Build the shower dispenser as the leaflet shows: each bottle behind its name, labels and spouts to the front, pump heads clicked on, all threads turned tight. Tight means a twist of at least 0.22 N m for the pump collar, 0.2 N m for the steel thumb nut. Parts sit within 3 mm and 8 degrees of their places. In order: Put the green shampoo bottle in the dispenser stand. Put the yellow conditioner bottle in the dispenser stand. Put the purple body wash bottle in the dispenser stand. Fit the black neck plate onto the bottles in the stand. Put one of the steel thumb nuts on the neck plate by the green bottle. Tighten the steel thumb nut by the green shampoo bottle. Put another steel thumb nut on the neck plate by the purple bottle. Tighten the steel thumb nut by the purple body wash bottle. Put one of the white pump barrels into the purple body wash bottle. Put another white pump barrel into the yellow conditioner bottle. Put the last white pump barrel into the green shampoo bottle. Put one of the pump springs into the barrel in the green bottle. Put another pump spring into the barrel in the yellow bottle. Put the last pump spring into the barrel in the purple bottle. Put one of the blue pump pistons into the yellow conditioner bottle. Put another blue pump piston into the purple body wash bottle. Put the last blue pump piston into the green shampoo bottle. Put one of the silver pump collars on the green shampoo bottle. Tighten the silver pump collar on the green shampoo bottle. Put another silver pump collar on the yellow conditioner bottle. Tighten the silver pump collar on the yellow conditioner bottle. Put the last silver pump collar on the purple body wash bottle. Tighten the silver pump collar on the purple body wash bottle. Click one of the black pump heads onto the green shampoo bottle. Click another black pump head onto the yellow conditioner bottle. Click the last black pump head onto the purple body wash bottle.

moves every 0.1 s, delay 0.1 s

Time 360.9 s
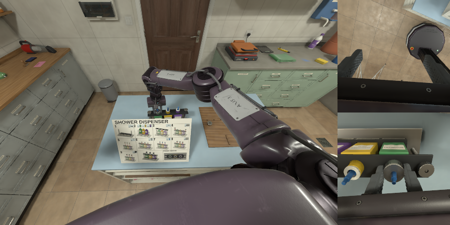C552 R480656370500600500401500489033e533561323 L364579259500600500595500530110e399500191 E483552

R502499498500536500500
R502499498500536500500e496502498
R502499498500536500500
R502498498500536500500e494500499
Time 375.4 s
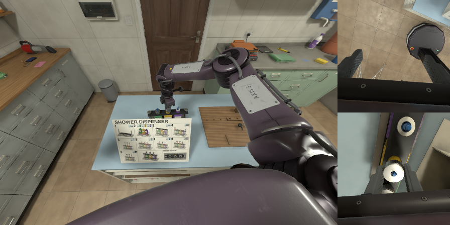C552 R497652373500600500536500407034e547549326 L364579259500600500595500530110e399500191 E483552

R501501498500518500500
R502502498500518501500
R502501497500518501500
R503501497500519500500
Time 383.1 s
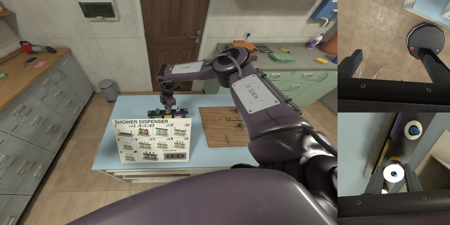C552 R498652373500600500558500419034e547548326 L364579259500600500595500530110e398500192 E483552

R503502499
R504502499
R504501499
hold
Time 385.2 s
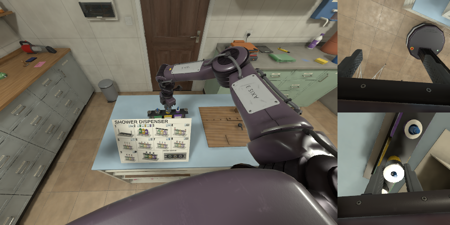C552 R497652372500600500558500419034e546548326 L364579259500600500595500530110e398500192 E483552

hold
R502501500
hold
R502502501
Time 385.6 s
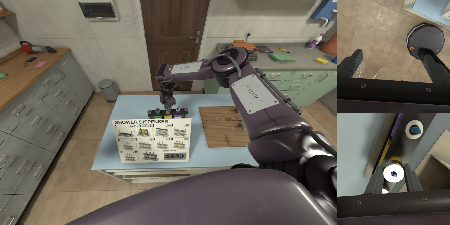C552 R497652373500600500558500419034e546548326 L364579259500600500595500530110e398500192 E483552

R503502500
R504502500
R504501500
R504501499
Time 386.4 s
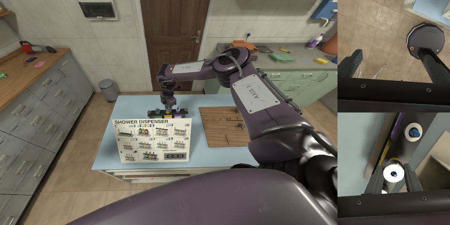C552 R498652373500600500558500419034e547548327 L364579259500600500595500530110e399500192 E483552

R503501497
hold
R503502498
R502502499
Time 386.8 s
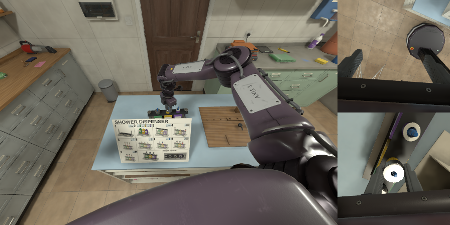C552 R499652372500600500558500419034e548547326 L364579259500600500595500530110e399500191 E483552

R501501499
hold
R502502500
hold
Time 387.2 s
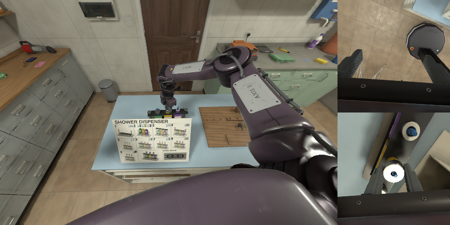C552 R498652372500600500558500419034e548548326 L364579259500600500595500530110e399500191 E483552

hold
R502502499
hold
hold
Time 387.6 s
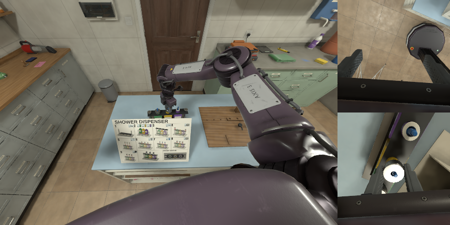C552 R498652372500600500558500419034e548548327 L364579259500600500595500530110e399500192 E483552

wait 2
R501502500
R500502499
hold
R500501499
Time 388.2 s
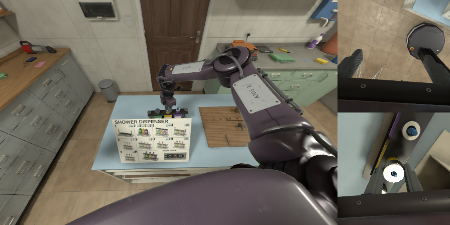C552 R498652372500600500558500419034e547548327 L364579259500600500595500530110e398500192 E483552

R499501500
hold
R500502499
R500502498
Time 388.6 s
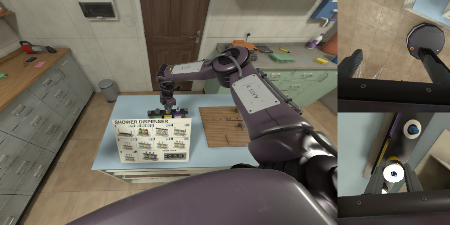C552 R498652372500600500558500419034e547548326 L364579259500600500595500530110e398500191 E483552

R499502499
hold
R500502500
hold
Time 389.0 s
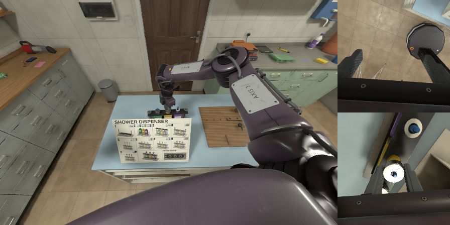C552 R497652372500600500558500419034e546548326 L364579259500600500595500530110e398500192 E483552

R500502500
R501502500
R501501500
R502501501
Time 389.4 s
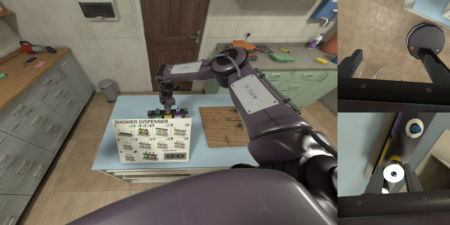C552 R497652373500600500558500419034e546548326 L364579259500600500595500530110e398500192 E483552

R502502501
R502502500
R503502500
R504501500
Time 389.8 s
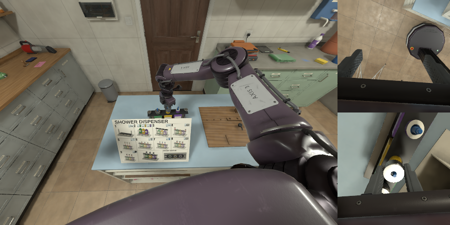C552 R497652373500600500558500419034e546548326 L364579259500600500595500530110e399500192 E483552

hold
R503502501
R504502501
R504502499
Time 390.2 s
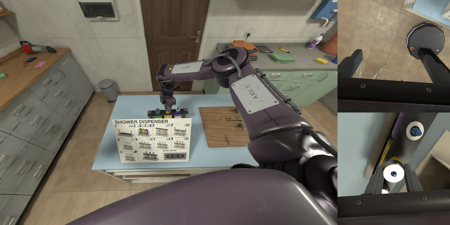C552 R498652373500600500558500419034e546548326 L364579259500600500595500530110e399500192 E483552

R504501498
hold
R503502499
hold
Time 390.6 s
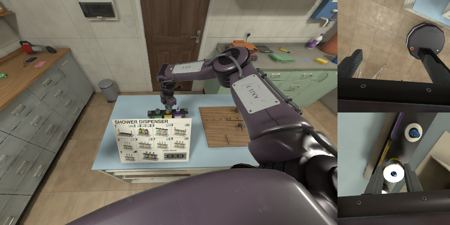C552 R498652373500600500558500419034e547548326 L364579259500600500595500530110e399500191 E483552

R503501498
R503501497
R502502497
R502501499
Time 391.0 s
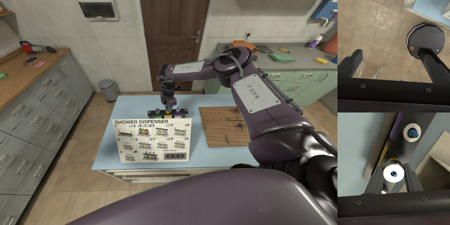C552 R499652372500600500558500419034e548548326 L364579259500600500595500530110e399500191 E483552

R502502501
hold
hold
hold
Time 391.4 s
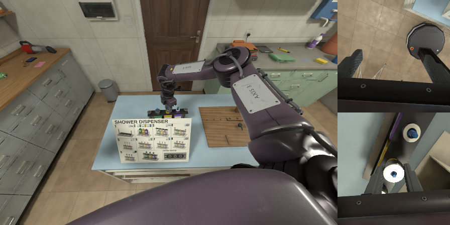C552 R499652373500600500558500419034e548548327 L364579259500600500595500530110e399500192 E483552

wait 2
R501502499
R502502499
hold
R501501499
R500501500
R501502500
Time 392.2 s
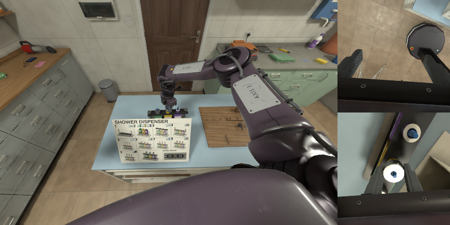C552 R499652372500600500558500419034e547548326 L364579259500600500595500530110e398500191 E483552

R502502500
R503501500
hold
R504502499
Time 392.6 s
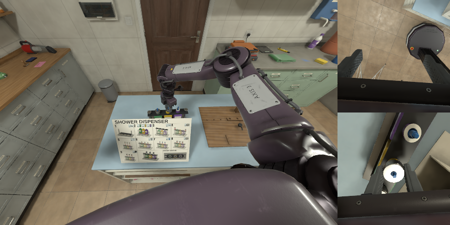C552 R499652373500600500558500419034e548548327 L364579259500600500595500530110e399500192 E483552

R504502498
hold
R503501498
R502501497
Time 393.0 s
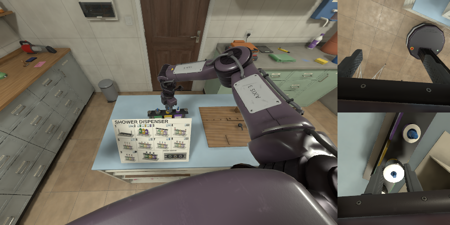C552 R499652372500600500558500419034e548548326 L364579259500600500595500530110e399500191 E483552

R501502497
R501502498
R500502499
R499502498
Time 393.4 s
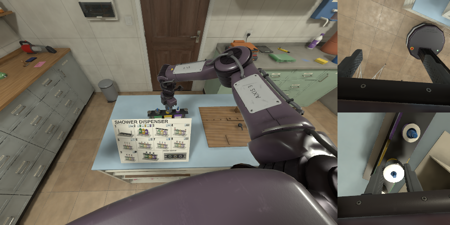C552 R499652372500600500558500419034e548548326 L364579259500600500595500530110e399500191 E483552

R500502499
R500501500
R500502501
R501502502
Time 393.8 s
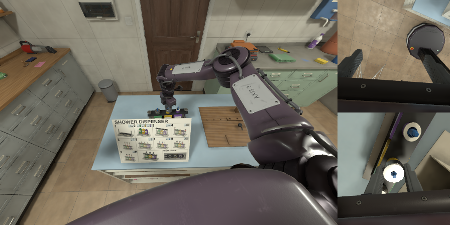C552 R498652372500600500558500419034e547548326 L364579259500600500595500530110e398500192 E483552

R503502501
R503501501
R504501501
R505502501
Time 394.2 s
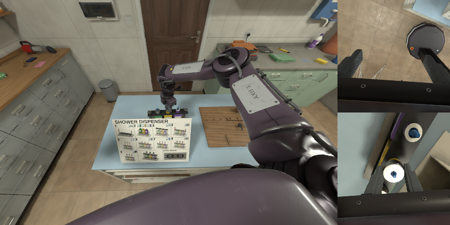C552 R499652373500600499558500419034e547548327 L364579259500600500595500530110e399500192 E483552

R505502501501500500500
R505501500
R505501499
R505502499
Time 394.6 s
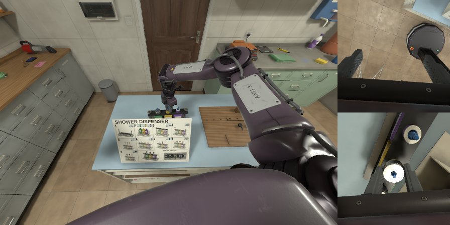C552 R499652373500600500558500419034e548548327 L364579259500600500595500530110e399500192 E483552

R503502499
R502502497
R502501496
R502501497
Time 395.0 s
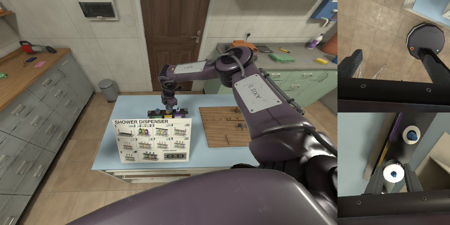C552 R500652372500600500558501419034e549548326 L364579259500600500595500530110e399500191 E483552

R501502497
R500502496
R499502496
hold
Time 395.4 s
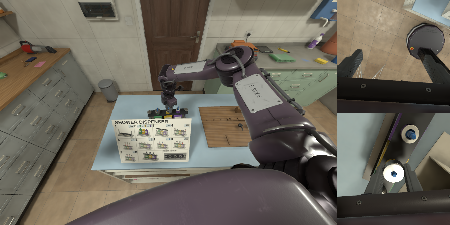C552 R499652372500600501558501419034e549547326 L364579259500600500595500530110e399500191 E483552

R499501497
R498502497
hold
R499502500
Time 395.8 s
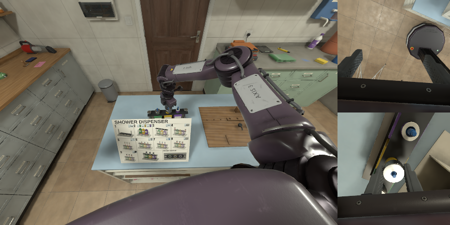C552 R498652372500600501558500419034e548548326 L364579259500600500595500530110e398500191 E483552

hold
R500501500
R500501501
R500502502
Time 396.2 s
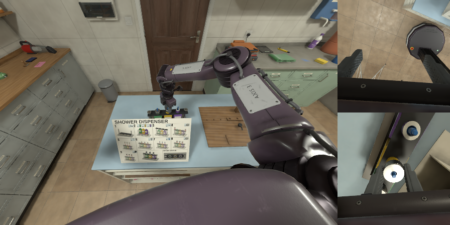C552 R498652372500600500558500419034e547548327 L364579259500600500595500530110e398500192 E483552

R501502502
hold
R502501501
R503501502
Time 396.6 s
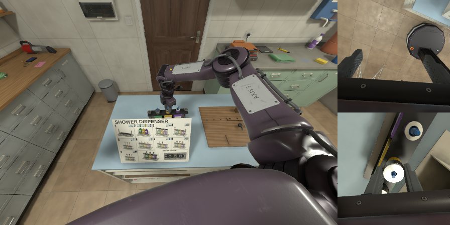C552 R498652373500600500558500419034e547548327 L364579259500600500595500530110e399500192 E483552

R503501502
R503502502
R504501502
R505501502
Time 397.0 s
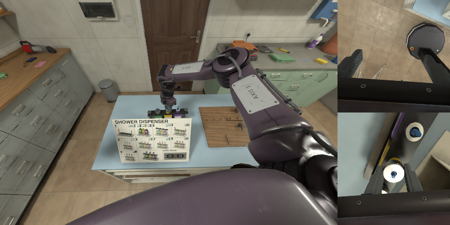C552 R498652373500600500559500419034e547548327 L364579259500600500595500530110e399500192 E483552

R506502502
R506502503
hold
R506501502
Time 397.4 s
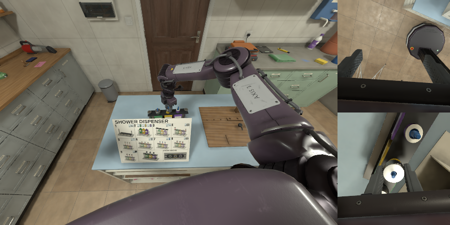C552 R499652374499600500559500419034e548548327 L364579259500600500595500530110e399500192 E483552

R507501502
R508502502
hold
R507501501
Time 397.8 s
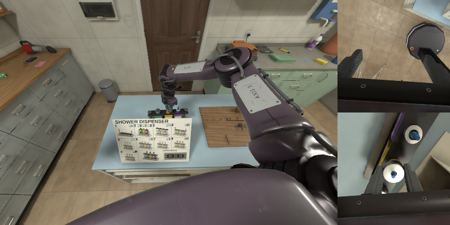C552 R500652373499600500559500419034e549548327 L364579259500600500595500530110e399500192 E483552

R506501500
R505502499500500499500
R503502499
hold
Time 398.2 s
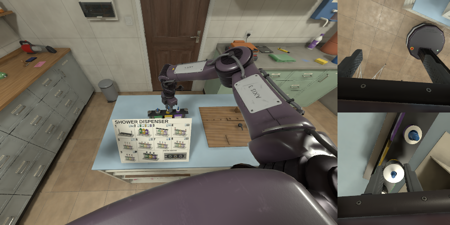C552 R500652373499600500559501419034e549548327 L364579259500600500595500530110e399500192 E483552

R502501499
hold
hold
hold
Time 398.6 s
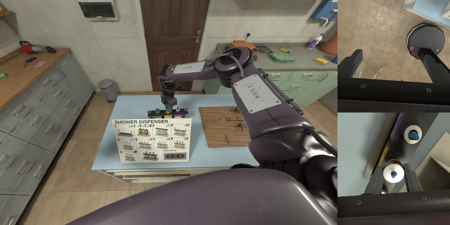C552 R499652373499600500559500419034e548548326 L364579259500600500595500530110e399500191 E483552

R501494499
R500489498
R498485498
R499484498
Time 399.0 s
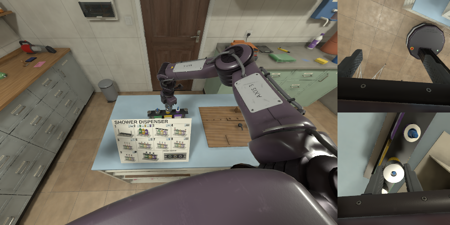C552 R498649372500600500559500419034e548545326 L364579259500600500595500530110e399500191 E483552

R501485499
R503489500
R503494500
R502497500
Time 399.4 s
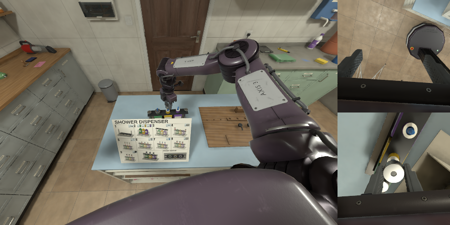C552 R499644373500600500559500419034e549543326 L364579259500600500595500530110e399500191 E483552

hold
hold
R502499499503500496500
R502498499505500493500
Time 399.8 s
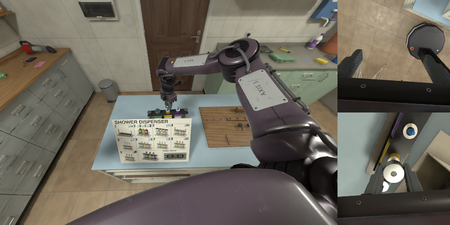C552 R499644373501600500559500419034e549543326 L364579259500600500595500530110e399500191 E483552

R501498499
R501499499501500498500
hold
hold
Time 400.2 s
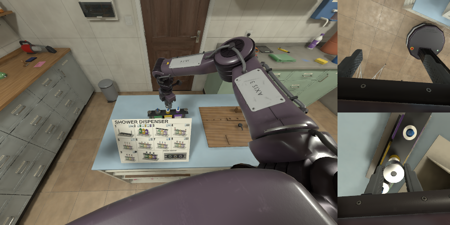C552 R499643373507600504559499419034e546542325 L364579259500600500595500530110e399500191 E483552

R503500499500500501500
hold
R501499498
R499499497
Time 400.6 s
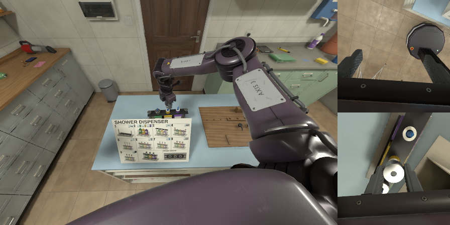C552 R499644373506600504559500419034e546542325 L364579259500600500595500530110e399500191 E483552

R499501497
R500504498
R501505499
R502505499
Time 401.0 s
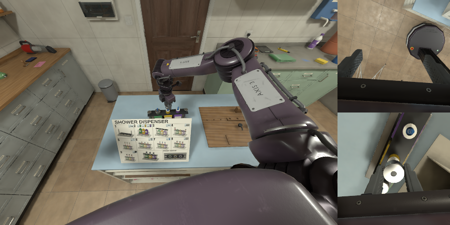C552 R498645372506600504559500419034e546543326 L364579259500600500595500530110e399500191 E483552

R502505499
R502505500
R502504500
R502504499
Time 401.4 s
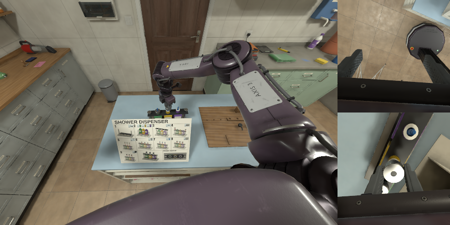C552 R498647372506600504559500419034e545544326 L364579259500600500595500530110e399500191 E483552

R501505498
R501505499
R502505499
R502505499
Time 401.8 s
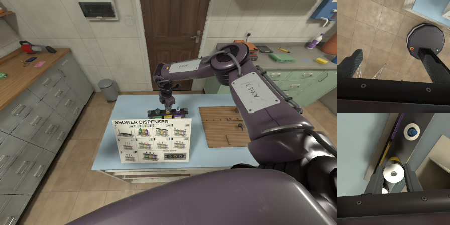C552 R498649373506600504559500419034e545545326 L364579259500600500595500530110e399500191 E483552

R502499499
hold
hold
hold
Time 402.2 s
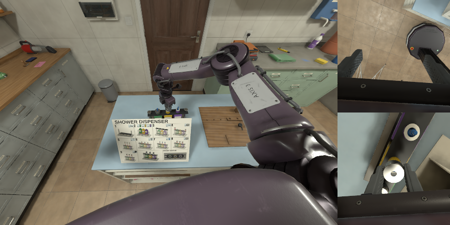C552 R498649373506600504559500419034e545545326 L364579259500600500595500530110e399500191 E483552

hold
hold
hold
R502500499500505500500
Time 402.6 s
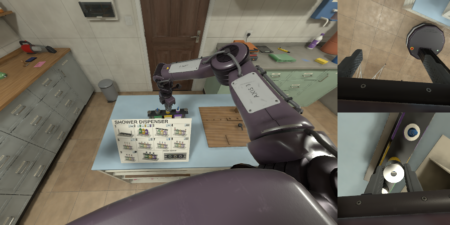C552 R498649373506600504559500419034e545545326 L364579259500600500595500530110e399500191 E483552

R502501499500513500500
R501501499500517500500
R500501499500518500500
R500501498500518500500
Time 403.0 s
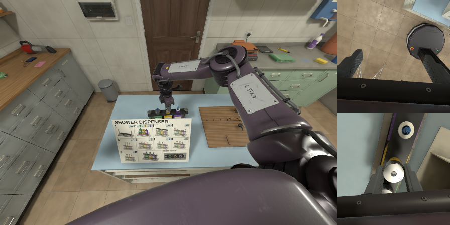C552 R498649373507600503539500408034e544547326 L364579259500600500595500530110e399500191 E483552

R501501497500518500500
R502502497500518500500
R502502497500519501500
R502502497500519501500
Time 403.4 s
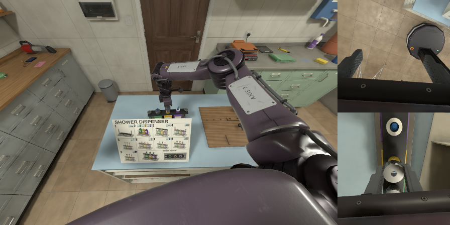C552 R498649372508600501515500401034e544549326 L364579259500600500595500530110e399500191 E483552

R503502498500517500500
R504502499500507500500
R503502499500493500500
R502501499500484500500
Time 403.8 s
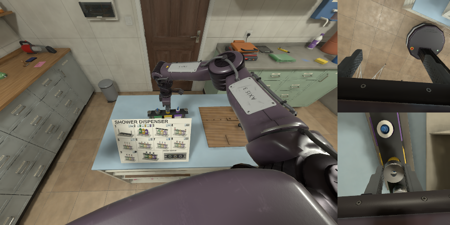C552 R499649372508600500502500400034e544550326 L364579259500600500595500530110e399500191 E483552

R501501500500481500500
R501501500500481500500
R501501500500481500500
R501502500500481500500
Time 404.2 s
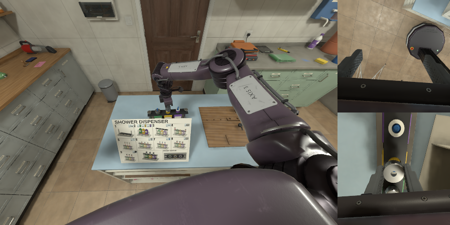C552 R499649373508600503530500405034e544548326 L364579259500600500595500530110e399500191 E483552

R500502499500481500500
R500501498500482500500
R501501498499482501500
R502501498499487501500
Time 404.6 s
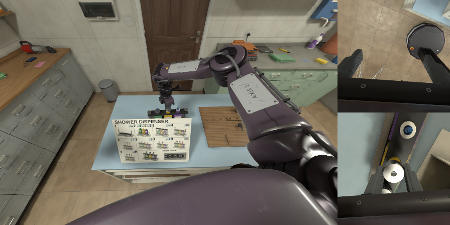C552 R498649373507600504552500414034e544547326 L364579259500600500595500530110e399500191 E483552

R502501499500494500500
hold
hold
hold
R501501499500505500500
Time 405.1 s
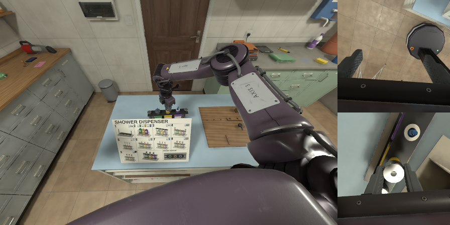C552 R498649373507600505559500419034e545546326 L364579259500600500595500530110e399500191 E483552

R501502499500513500500
R501502499500517501500
R500501498500518501500
R501502498500518500500
